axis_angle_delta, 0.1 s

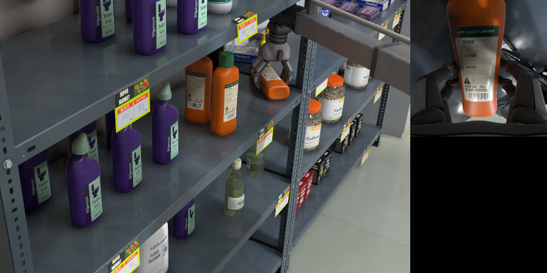R 368 -1049 823, 5 -10 -99, -100 0 -5, 64, tips 18 -40 146, 18 40 146, -18 39 146, -18 -39 146. Camera 993 612 1617, -21 -84 -49, -97 23 3

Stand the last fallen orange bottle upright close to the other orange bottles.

position: 1.3 0.7 0.2; rotation: -0.24 -0.78 0.57 4.4; gripper: 4.9; thumb: 0.0 2.7 -0.7; index: 0.0 -4.0 -1.3; middle: 0.0 -4.0 -1.3; ring: 0.0 3.9 -1.2
